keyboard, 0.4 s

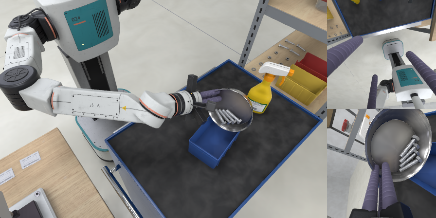R 163 545 464, 81 34 47, 45 14 -88, 10. L 81 291 668, 0 100 0, -77 0 -64, 116. Camera 706, -1 80 60, 100 1 0

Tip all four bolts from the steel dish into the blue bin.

R> a11 r6 s14 i9 l7 x10
